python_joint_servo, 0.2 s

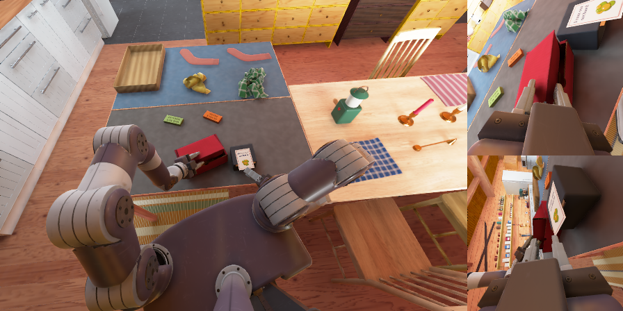R joints 86 67 49 107 -95 -71 34, 269 -234 110, 92 34 -18, -9 -26 -96, 28. L joints -18 38 50 94 -35 -57 -52, 432 -49 114, 49 -66 -57, -77 -2 -63, 39. Torso joints 771. Base. Camera -7 -38 850, 45 -20 -87, -42 -91 -1
right.servo_j([1.504, 1.178, 0.847, 1.860, -1.656, -1.236, 0.592])
right.gripper.move(0.028)
left.servo_j([-0.308, 0.659, 0.877, 1.646, -0.612, -0.995, -0.906])
left.gripper.move(0.039)
torso.move(0.771)
base.move(0.000, 0.000, 0.000)

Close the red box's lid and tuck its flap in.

right.servo_j([1.552, 1.227, 0.777, 1.833, -1.728, -1.216, 0.803])
left.servo_j([-0.307, 0.659, 0.874, 1.647, -0.616, -0.991, -0.901])
left.gripper.move(0.037)
